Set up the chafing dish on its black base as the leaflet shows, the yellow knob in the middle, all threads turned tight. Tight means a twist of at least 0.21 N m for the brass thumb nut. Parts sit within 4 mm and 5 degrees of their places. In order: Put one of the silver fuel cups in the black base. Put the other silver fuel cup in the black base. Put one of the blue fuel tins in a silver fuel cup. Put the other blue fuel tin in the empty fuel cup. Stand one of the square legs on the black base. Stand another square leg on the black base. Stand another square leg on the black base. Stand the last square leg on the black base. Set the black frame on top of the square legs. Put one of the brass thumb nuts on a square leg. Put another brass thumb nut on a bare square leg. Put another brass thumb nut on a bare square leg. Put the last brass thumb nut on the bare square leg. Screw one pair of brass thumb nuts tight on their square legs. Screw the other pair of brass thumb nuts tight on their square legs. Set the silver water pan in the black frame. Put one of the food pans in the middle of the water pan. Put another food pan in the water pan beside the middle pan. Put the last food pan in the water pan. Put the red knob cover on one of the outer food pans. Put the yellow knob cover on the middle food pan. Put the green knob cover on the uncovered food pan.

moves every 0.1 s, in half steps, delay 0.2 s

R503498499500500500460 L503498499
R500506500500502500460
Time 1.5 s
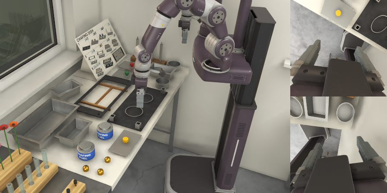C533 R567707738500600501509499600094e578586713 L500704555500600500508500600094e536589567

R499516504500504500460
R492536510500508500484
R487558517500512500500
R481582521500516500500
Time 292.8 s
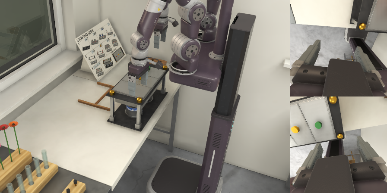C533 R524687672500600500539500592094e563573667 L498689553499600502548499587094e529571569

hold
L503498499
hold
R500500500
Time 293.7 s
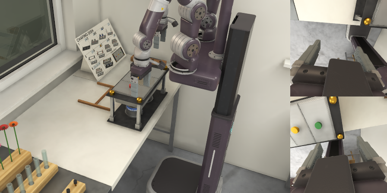C533 R523687672500600500539500592094e563573667 L499688551500600501548499587094e530571568

hold
hold
hold
hold
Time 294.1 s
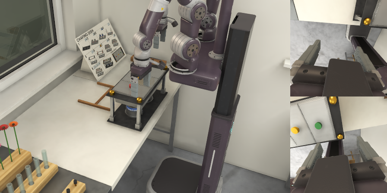C533 R523687672500600500539500592094e563573667 L499688551500600501548499587094e530571568

hold
hold
hold
hold
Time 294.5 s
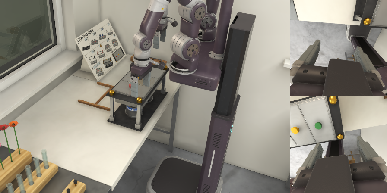C533 R523687672500600500539500592094e563573667 L499688551500600501548499587094e530571568

done
